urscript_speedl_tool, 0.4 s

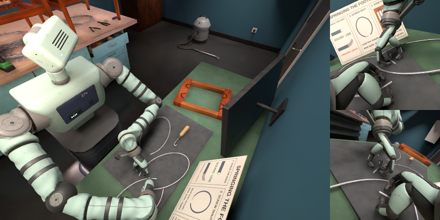R -87 827 212, -27 96 11, 37 0 93, 9, tips 14 24 90, 15 54 91, 5 37 62. L -118 825 279, -15 93 -34, -92 0 40, 9, tips 14 -24 90, 15 -55 92, 5 -37 62. Base. Camera 834, 1 76 66, 100 -1 0

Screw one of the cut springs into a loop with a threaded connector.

speedl(in_tool([-0.002, -0.001, 0.007, 0.00, 0.00, 0.00]), a=5) # right
rq_move(226) # right
set_thumb([0.000, 0.000, 0.000]) # right
set_index([0.000, 0.000, 0.000]) # right
set_middle([0.000, 0.000, 0.000]) # right
speedl(in_tool([-0.002, 0.001, 0.006, 0.00, 0.00, 0.00]), a=5) # left
rq_move(226) # left
set_thumb([0.000, 0.000, 0.000]) # left
set_index([0.000, 0.000, 0.000]) # left
set_middle([0.000, 0.000, 0.000]) # left
set_base([0.000, 0.000, 0.000])
